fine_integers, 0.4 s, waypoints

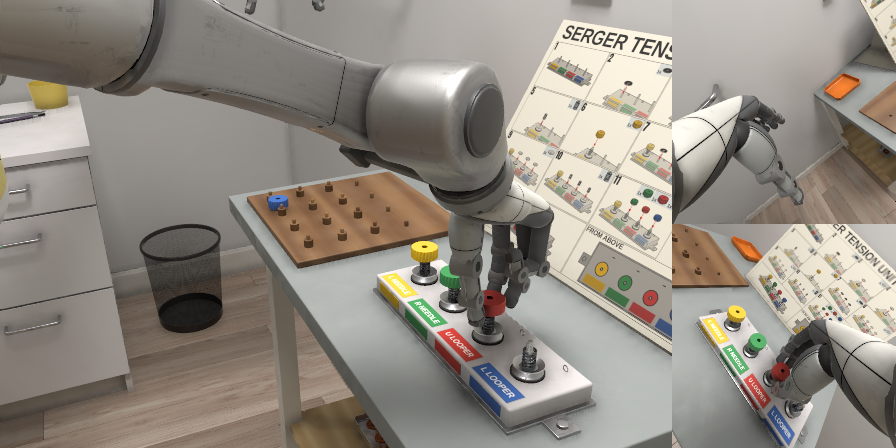R 641 -391 888, 0 0 -100, 85 53 0, 30, tips 15 27 135, 25 74 136, 7 74 135, -11 43 71. L 584 338 1087, 0 0 -100, -100 0 0, 104, tips 9 10 133, 25 -112 135, 6 -113 135, -11 -113 131. Base. Camera 381 -900 1222, 20 89 -41, 97 -24 -4
64142,-39149,88804,15170,27480,-16,3048,1464,2705,13473,2539,7373,13567,652,7373,13542,-1068,4323,7120,58382,33829,108662,22199,-22186,-6,10370,875,1002,13306,2488,-11243,13486,649,-11261,13530,-1133,-11327,13128,0,0,0

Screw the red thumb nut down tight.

64144,-39160,88770,4586,31035,-36,3013,1474,2708,13476,2587,7405,13567,650,7410,13540,-1070,4322,7130,58388,33777,108701,22206,-22190,-3,10370,875,1002,13306,2488,-11243,13486,649,-11261,13530,-1133,-11327,13128,6,-13,4
